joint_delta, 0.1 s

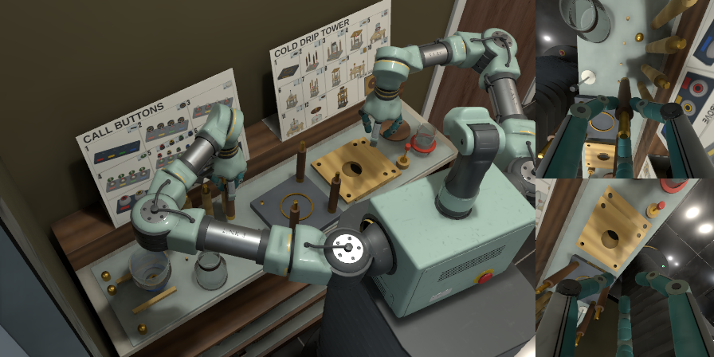R joints 99 29 -82 119 -118 120 33, 399 -93 253, 0 -1 -100, -96 -29 0, 36, tips 0 -26 146, 23 13 146, -23 13 147. L joints 100 60 -94 116 -121 112 68, 432 311 198, 0 1 -100, 65 76 1, 18, tips 0 16 146, 15 -9 146, -15 -8 146. Torso joints 330. Base. Camera -392 571 1345, 56 -25 -79, -41 -91 0

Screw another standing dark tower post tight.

R533466466494547447191499t500500500i500500500m500500500 L446392571477475533894502t500474484i466519472m534520472 B500500500
